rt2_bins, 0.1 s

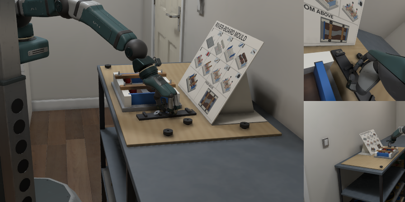R -33 -791 887, 10 -6 -99, -28 -96 3, 7, tips 18 30 107, 18 61 109, 6 44 66. Base. Camera -1198 -1437 1405, 80 49 -34, 52 -85 2

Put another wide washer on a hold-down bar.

0 131 130 134 127 128 129 255 128 128 128 128 128 128 128 129 127 128 128 128
